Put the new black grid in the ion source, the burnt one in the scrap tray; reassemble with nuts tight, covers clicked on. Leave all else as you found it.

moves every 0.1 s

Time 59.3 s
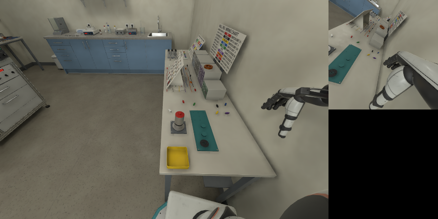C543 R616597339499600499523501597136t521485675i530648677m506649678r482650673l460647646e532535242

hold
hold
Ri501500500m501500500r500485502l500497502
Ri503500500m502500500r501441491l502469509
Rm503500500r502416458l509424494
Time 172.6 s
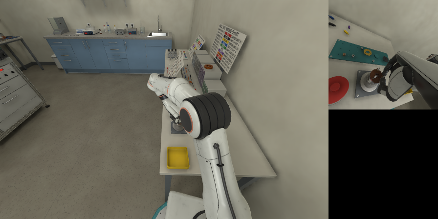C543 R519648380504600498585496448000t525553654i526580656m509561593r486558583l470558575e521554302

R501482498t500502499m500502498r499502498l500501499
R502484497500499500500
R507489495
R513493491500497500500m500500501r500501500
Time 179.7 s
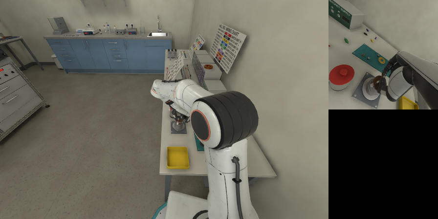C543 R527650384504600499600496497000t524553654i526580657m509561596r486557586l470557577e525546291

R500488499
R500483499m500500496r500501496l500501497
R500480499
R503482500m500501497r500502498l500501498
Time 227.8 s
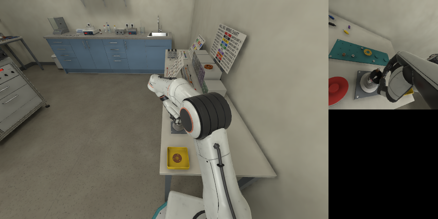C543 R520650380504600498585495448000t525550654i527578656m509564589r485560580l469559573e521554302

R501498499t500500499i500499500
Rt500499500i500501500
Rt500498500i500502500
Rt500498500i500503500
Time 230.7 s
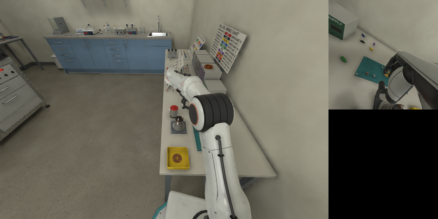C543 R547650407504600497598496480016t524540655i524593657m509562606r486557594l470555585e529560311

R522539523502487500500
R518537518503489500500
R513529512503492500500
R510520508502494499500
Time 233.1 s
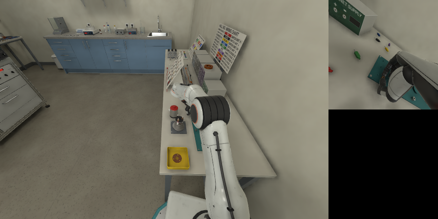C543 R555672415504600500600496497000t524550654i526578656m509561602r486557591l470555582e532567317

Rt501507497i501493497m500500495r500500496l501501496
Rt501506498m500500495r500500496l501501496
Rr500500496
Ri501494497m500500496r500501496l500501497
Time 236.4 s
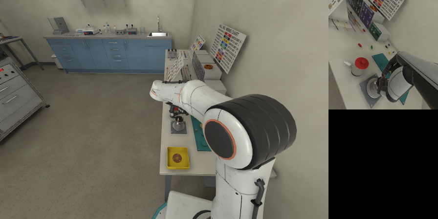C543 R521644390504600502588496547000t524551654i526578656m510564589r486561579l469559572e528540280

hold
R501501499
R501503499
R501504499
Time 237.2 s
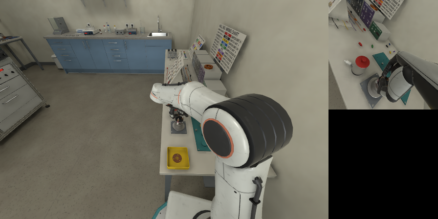C543 R521647390504600502588496547000t524551654i526578656m510564589r486561579l469559572e528541281

R501503499
R501504499
R500504499
R500503499
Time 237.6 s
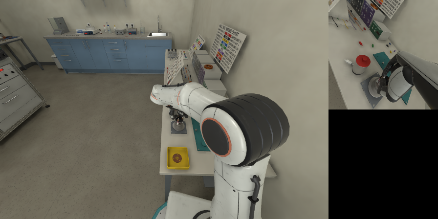C543 R521649390504600502588496547000t524551654i526578656m510564589r486561579l469559572e528541282

R501501499
hold
hold
Rt501505499i501495498
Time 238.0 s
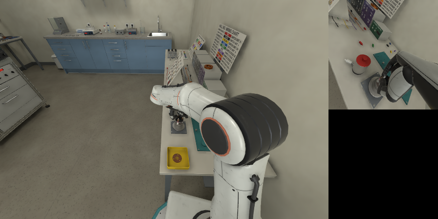C543 R521650390504600502588495547000t524551654i526578656m510564589r486561579l469559572e528541282

Rt500502499i500498499
Rt500499500i500501500
R501499499
Rt500498500i500502500
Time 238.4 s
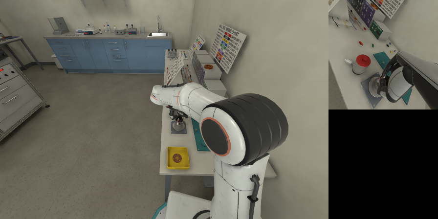C543 R521650390504600502588495547001t524549654i526579657m510564589r486561579l469559572e528541282

Rt500498500i500502500
Rt500495500i499506500m500500502r500499501l500499501
Rt500490501i498512500m500499508r500498506l501498505
Rr500498505
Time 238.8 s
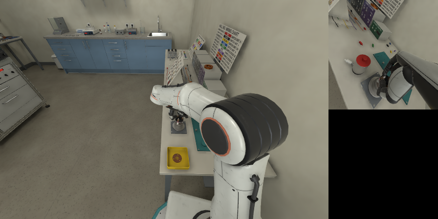C543 R521650390504600502588496547009t524544654i525586657m510563592r486560581l469558574e528541282

Rt500494500m499500509r500498509l501498508
Rt500496501m499500508r500500505l500499505
Rt500498500m499499507r499500505l500500504
Rm500499505r500500503l500500502
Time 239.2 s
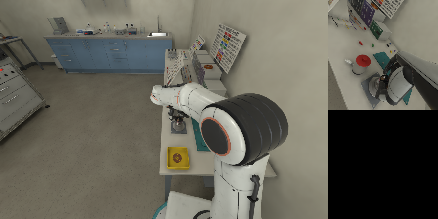C543 R521650390504600502588496547018t524538655i524592657m509562603r486559589l469556581e528541282

Rt500499500r500500503l501500502
R501498499r500499502l501500502
R501492499r500499502l501500502
R501485499t500501501l500499501
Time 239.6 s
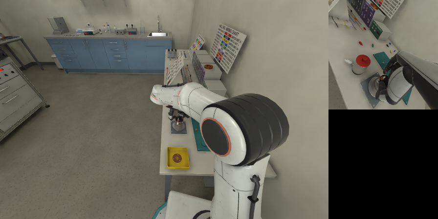C543 R521649390504600502588496547019t524537655i524593657m509561605r486558593l470556584e528541281

R504478499500501500500t500503500l500499501
R508475498500503501500t500504500
R516473498500506501500
R523475497499508501500
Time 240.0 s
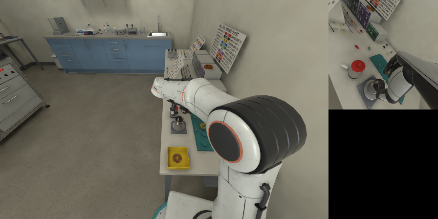C543 R524638389503600502590496543016t524540655i524593657m509561605r486557593l469555585e530539278

R528482497499508500500
R529491498500508500500
R521497498500505500500
hold
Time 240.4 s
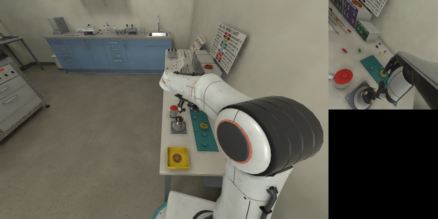C543 R535634389502600501594498533015t524541655i524593657m509561605r486557593l469555585e533539277

hold
hold
hold
Rt500497504i500505506m500500505
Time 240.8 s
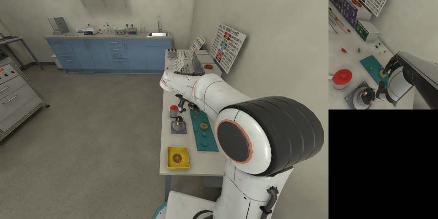C543 R535634389503600501594497533015t524541655i524593657m509561605r486557593l469555585e533539277

Rt500484516i497521518m499504526
Rt500464522i503540521m497531558
Rt499453516i507544513m499574565
Rt499462505i509531502m498574544
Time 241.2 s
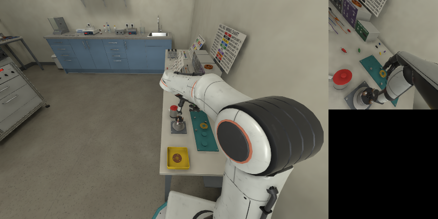C543 R535634389503600501594497533085t524506678i526634679m506591665r486557593l469555585e533539277

Rt498480498i508514498m503550515
Rt498492498i504505499m502524500
hold
hold
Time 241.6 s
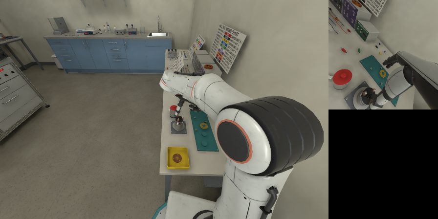C543 R535634389503600501594497533136t521485675i533648677m508647678r486557593l469555585e533539277

R508499499500502500500t500502501i500496501m501499500
R516499498500504500500t500508501i500490501m501492500
R526502497500505501500t500511501i500485501m500489500
R533507496500507501500t500513501i500488500m500489500
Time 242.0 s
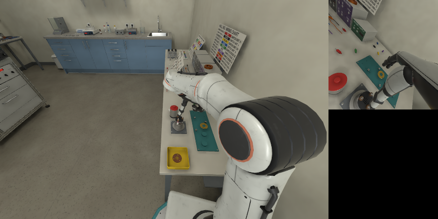C543 R541634388502600501596497529128t521490676i533637678m509641678r486557593l469555585e534539277

R540516497500510501500i500489500m500489500
R542525497500512501500i500489500m500488500
R539534496500513500500i500489500m500488500
R533538496500513500500t500501498i500489500m500488500
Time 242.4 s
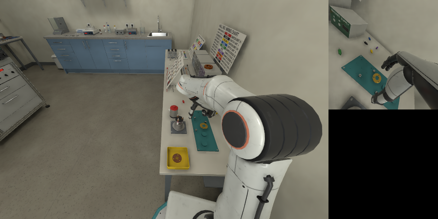C543 R558645387500600500599500512103t521500677i533623678m509626678r486557593l469555585e537540282

R525537497500511500500t500508500i500489500m500488500
R520532498500508500500t500511500i500489500m500488500
R514523499500506500500t500511500i500495500m500488500
R509515499500504500500t500510500i500495500m500495500
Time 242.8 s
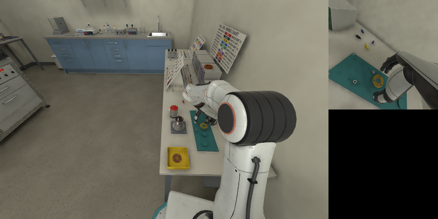C543 R567659386499600499600501499079t521510677i533610678m509611678r486557593l469555585e539544291

R504507498t500510500i500496500m500495500
R501501498t500510500
R500498499501500499500t500499500i500499500m500499500
Rt500503499i500498499m500497499r500500499l501500499
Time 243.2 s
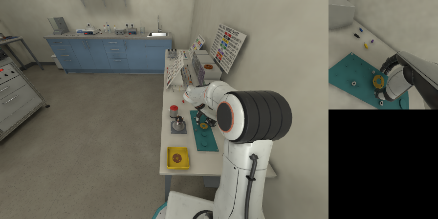C543 R568661386500600500600500497065t521521677i533607678m509607678r486557593l469555585e539545292

Rt500502500i501500500m500500499r500500501l501500500
Rt500506500
R501500499t500502500m500501500r500500501
R500505499t500505499i499498499m500498500r500500498l500500499
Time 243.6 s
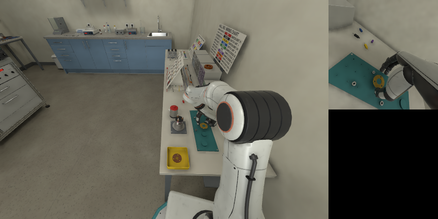C543 R568661386500600500600500497062t521524677i534607678m509606677r486557594l470555585e539545292

R499511498t500503500i499500500m500500501r499500500l500500501
R499511498t500504500i500499500m500499500r500500499l500500499
R500508499t500500501i500501500m500501500r500500501l500500501
R500505499t500499500m500501500
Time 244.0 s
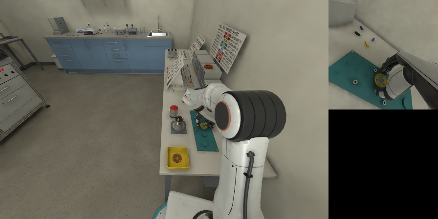C543 R568665386500600500600500497057t522527677i534606678m509605678r486557593l470555584e539546294

R500503498i500501500
hold
hold
Rt500504500i500495500m500496500
hold
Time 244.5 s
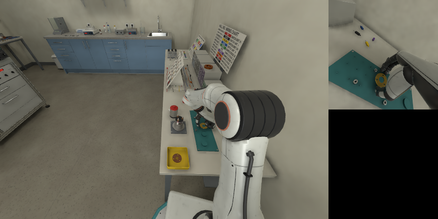C543 R568666386500600500600500497057t522527676i534606678m509606678r486557594l470555585e539546294

Ri500495500m500496500
Rt500505500i500495500m500496500
Rm500496500
Rt500505500i500495500m500496500
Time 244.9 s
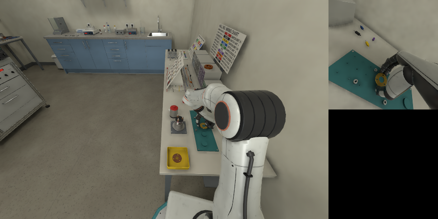C543 R568666386500600501600500497049t522529677i534599678m509600678r486557594l470555585e539546294

Rt500502500i500499500m500501500l501500499
Rt500505499i500499500m500499500r500500496l501501497
Rl501500496
Rt500507499i500498500m500497500r500500496l501500496
Rr500500496l500500496
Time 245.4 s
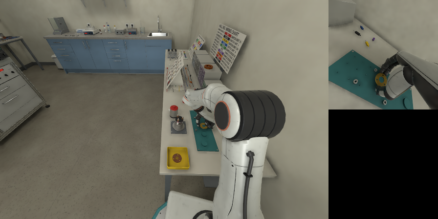C543 R568666386500600500600500497049t522530677i534599678m509600678r486557590l470556582e539546294

hold
Rr500501496l500501497
R501501499
R501498499
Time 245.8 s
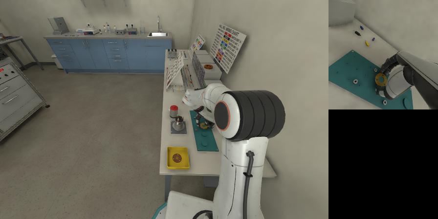C543 R568666386500600500600500497048t522530677i534599678m509600678r486558586l470557577e539546294

R499494499i499497499m500498499r499502498l500501499
R497487499
R492479498
R486470498
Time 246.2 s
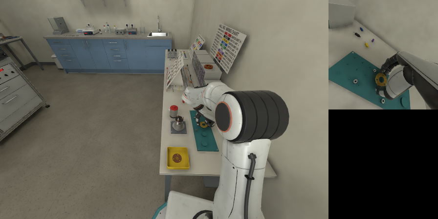C543 R566661386500600500600500497048t522530677i533599678m509600678r486559584l469558576e538545292

R479463498
R474456499
R468454498
R461455498
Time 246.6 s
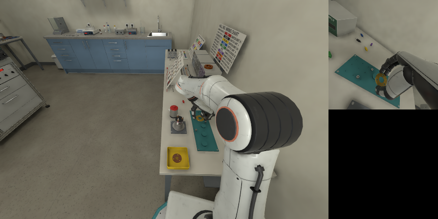C543 R554643386501600501600499497048t521530677i533599678m509600678r486559584l469558576e536542285

R455466498499499501500
R449480499
R448494499
R453505498
